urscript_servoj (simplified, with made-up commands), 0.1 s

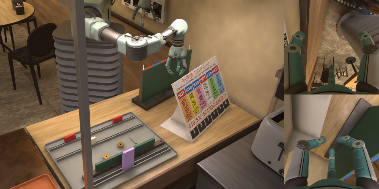R joints 86 43 -80 99 -139 121 55, 531 -245 202, 7 -6 -100, -74 66 -9, 36, tips 0 -26 147, 23 13 147, -22 13 147. L joints -25 130 34 142 -85 75 -45, 299 262 289, 0 0 -100, 0 -100 0, 142, tips 0 82 147, 71 -41 147, -71 -41 147. Torso joints 455. Base. Camera 457 -1698 974, -6 84 -54, 99 10 5
right: servoj([1.4970, 0.7459, -1.3964, 1.7253, -2.4217, 2.1046, 0.9684])
right: rq_move(191)
right: set_thumb([0.000, -0.026, 0.147])
right: set_index([0.023, 0.013, 0.147])
right: set_middle([-0.022, 0.013, 0.147])
left: servoj([-0.4290, 2.2707, 0.5913, 2.4796, -1.4889, 1.3167, -0.7823])
left: rq_move(0)
left: set_thumb([0.000, 0.082, 0.147])
left: set_index([0.071, -0.041, 0.147])
left: set_middle([-0.071, -0.041, 0.147])
set_torso([0.455])
set_base([0.000, 0.000, 0.0000])

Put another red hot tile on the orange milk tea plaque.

right: servoj([1.4092, 0.9456, -1.3635, 1.8673, -2.3932, 2.0524, 0.9752])
right: rq_move(189)
right: set_thumb([0.000, -0.027, 0.147])
left: servoj([-0.4297, 2.2716, 0.5911, 2.4793, -1.4893, 1.3168, -0.7819])
set_base([0.000, 0.000, -0.0001])
